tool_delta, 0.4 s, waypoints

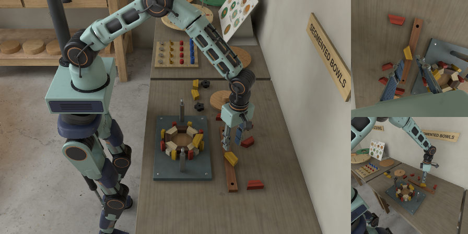R 206 923 831, 0 100 0, -87 0 -50, 41. Base. Camera 1042, 0 69 72, 100 0 0

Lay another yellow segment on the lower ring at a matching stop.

R504494511500500502500 B500500500
